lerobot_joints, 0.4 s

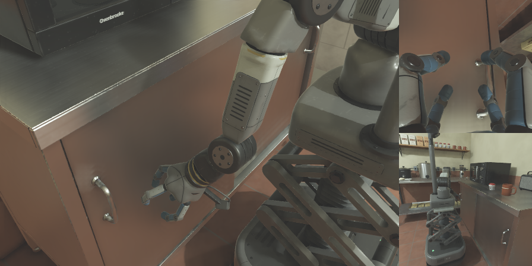R joints -72 61 103 68 -31 -68, 268 401 637, 59 25 -77, 23 86 45, 54, tips 0 -34 123, 33 0 123, 0 34 124, -33 0 123. Torso joints 91. Camera -104 715 1213, 50 -59 -64, -77 -64 -1
{"j1.pos": -71.7, "j2.pos": 60.9, "j3.pos": 103.3, "j4.pos": 67.9, "j5.pos": -31.3, "j6.pos": -68.1, "grip.pos": 43, "thumb_x.pos": 0.0, "thumb_y.pos": -33.6, "thumb_z.pos": 123.3, "index_x.pos": 33.3, "index_y.pos": 0.0, "index_z.pos": 123.2, "middle_x.pos": 0.0, "middle_y.pos": 33.5, "middle_z.pos": 123.5, "ring_x.pos": -33.3, "ring_y.pos": 0.0, "ring_z.pos": 123.1, "t1.pos": 90.9}

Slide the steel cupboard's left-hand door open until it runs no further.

{"j1.pos": -75.4, "j2.pos": 63.7, "j3.pos": 93.8, "j4.pos": 80.0, "j5.pos": -31.6, "j6.pos": -79.5, "grip.pos": 43, "thumb_x.pos": 0.0, "thumb_y.pos": -33.7, "thumb_z.pos": 123.3, "index_x.pos": 33.3, "index_y.pos": 0.0, "index_z.pos": 123.1, "middle_x.pos": 0.0, "middle_y.pos": 33.6, "middle_z.pos": 123.5, "ring_x.pos": -33.4, "ring_y.pos": 0.0, "ring_z.pos": 123.0, "t1.pos": 90.9}
